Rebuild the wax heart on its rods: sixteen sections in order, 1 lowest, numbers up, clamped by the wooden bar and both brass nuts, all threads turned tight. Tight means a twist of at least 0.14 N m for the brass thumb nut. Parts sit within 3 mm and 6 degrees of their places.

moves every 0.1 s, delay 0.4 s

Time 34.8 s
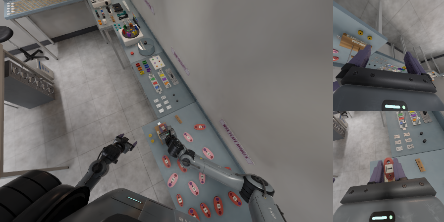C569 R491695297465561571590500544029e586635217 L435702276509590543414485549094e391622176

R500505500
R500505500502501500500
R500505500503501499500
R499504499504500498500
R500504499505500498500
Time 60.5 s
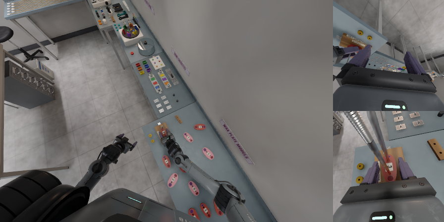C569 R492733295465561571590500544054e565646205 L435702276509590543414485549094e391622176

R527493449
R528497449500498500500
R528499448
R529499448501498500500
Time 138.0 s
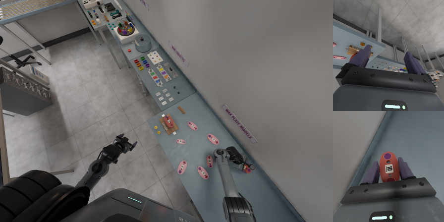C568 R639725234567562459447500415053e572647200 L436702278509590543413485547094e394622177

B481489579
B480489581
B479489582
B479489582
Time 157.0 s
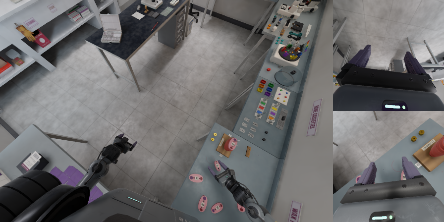C569 R580722237467572561587499549072e620607157 L439707279510590543414485549094e395628179

R486508487499485498500e500507511
R486508489499485498500e505503522
R486508489499486498500e510499532
R488508489499486498500e510498537
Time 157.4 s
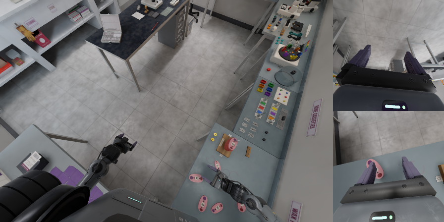C569 R568727227448576539560499580072e621610162 L439707279509590543414485549094e395628179

R488508487499486498500e508498538
R487508487499486498500e505499539
R488508488499487498500e502501537
R490507489499488498500e500501533
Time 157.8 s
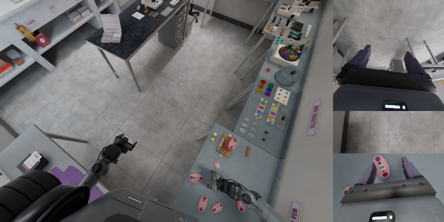C569 R561731221443578524537499593072e623612171 L439708279509590543414485549094e395628179

R493504491499491499500e499501524
hold
hold
hold
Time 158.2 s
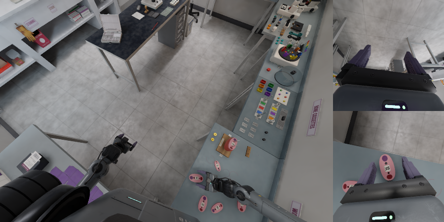C569 R555735216441580511517499598072e625612187 L439708279509590543414485549094e395628179

hold
R500509500
R500519499
R499524499
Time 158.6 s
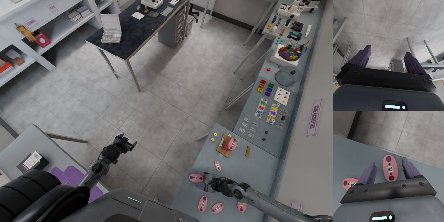C569 R554736214442581506509500600072e625612193 L439708279510590543414485549094e395628179

R500525499500499500460
R501521500500499500460
R501514501500500500460
R500507500
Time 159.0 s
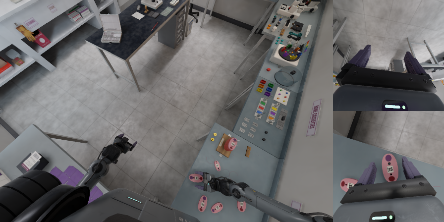C569 R554740214441581506509500600072e623615194 L439708279509590543414485549094e395628179

R500502500500500499460
R500502500500500499490
R500502500500500500490
R500502500500500500490
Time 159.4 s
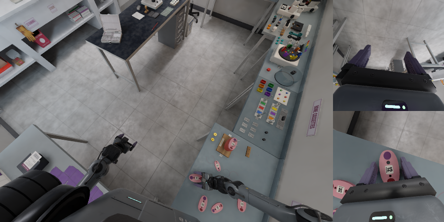C569 R554749214441581505509500600058e619621197 L439708279509590543414485549094e395628179

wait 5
R500490501500501499500
R502476502500503499500
R508462508500508500500
R515454515500515501500
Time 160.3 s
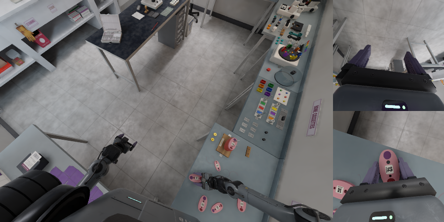C569 R554749214441581505509500600054e619621197 L439708279510590543414485549094e395628179

R522457523500522501500
R528465528501528500500
R531471531501531500500
R532474531500532501500
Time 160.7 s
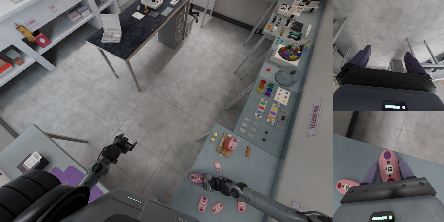C569 R555739215442581509515500599054e624614193 L439708279510590543414485549094e395628179

R532476531500532501500
R533476530501532500500
R533476530501532500500
R533476529500532500500
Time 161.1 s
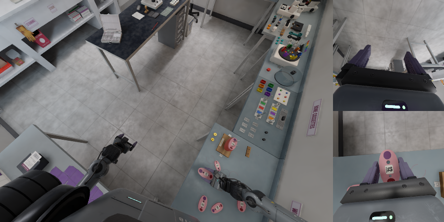C569 R567723227450581531552500585054e630600181 L439708279510590543414485549094e395628179

R534476529500532500500
R534476529500531500500
R534476528500531500500
R535479528500532500500
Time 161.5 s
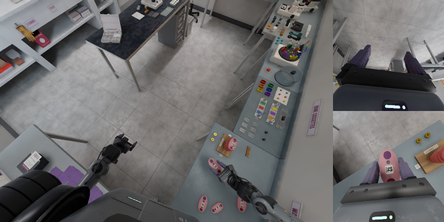C569 R581712240470581551586500551054e631593174 L439708279510590543414485549094e395628179

R540486532500532500500
R543494535500530500500e501509520
R542503535500526499500e501512525
R539509531500522499500e499515526
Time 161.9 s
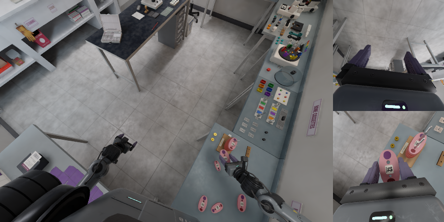C569 R596702253497581559600500505054e632588173 L439708279510590543414485549094e395628179

R529509523500517500500
R519506516500511500500
R510503507500505500500
hold
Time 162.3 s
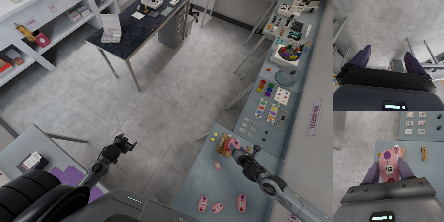C569 R615698267523580555592500461054e633591180 L439707279509590543414485549094e395628179

hold
R499500500
hold
R500502500
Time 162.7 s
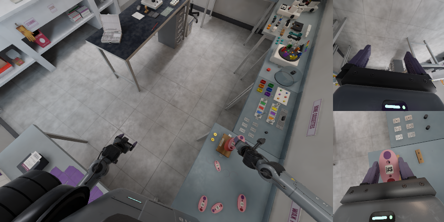C569 R624701275533580550583500445054e632595186 L439708279509590543414485549094e395628179

R500503500
R500505500
R500505500
R500505500500500498500
R500504499500500496500
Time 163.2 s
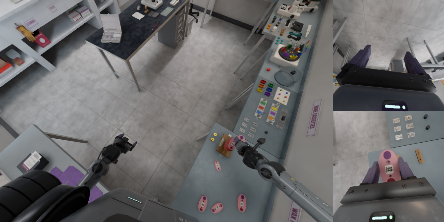C569 R624702275533580550583500445054e632596186 L439708279510590543414485549094e395628179

R499504500501500496500
R499505500501500496500
R499505500501500495500
R499505499501500496500
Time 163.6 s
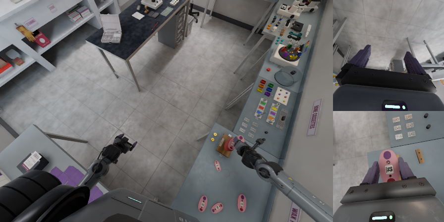C569 R624704275533580550583500445054e631597187 L439708279509590543414485549094e395628179

R499505500
R499505500
R499505500
R499506500500500501500
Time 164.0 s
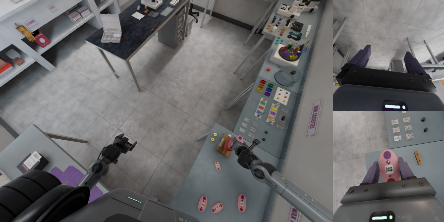C569 R624706274539577551583494445054e631600189 L439708279509590543414485549094e395628179

R499506500499500503500
R500505500499500505500
R500503500
hold
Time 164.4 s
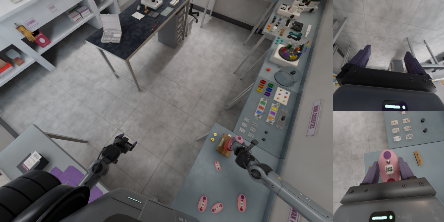C569 R624708274540576551583493445054e630601190 L439708279510590543414485549094e395628179

hold
R500512500499500503500
R500524500499500505500
R500523501
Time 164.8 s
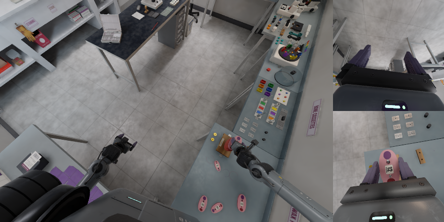C569 R624710274537578550583496445054e630602190 L439708279510590543414485549094e395628179

R500516500500500501515
R500509500
hold
hold
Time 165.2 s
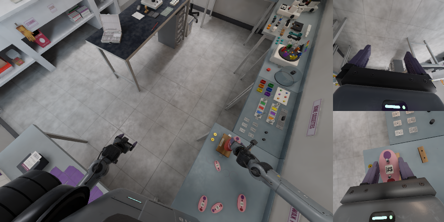C569 R624714274534580550583498445054e629604191 L439708279510590543414485549094e395628179

hold
hold
hold
hold
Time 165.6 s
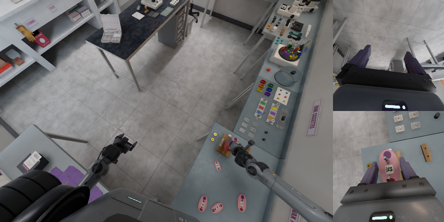C569 R624720275533580550584500445068e628607193 L439708279509590543414485549094e395628179

R494495491500500500505
R487489480
R482485465
R480483455499499501500
R489492446497498502500
R501502441496496502500
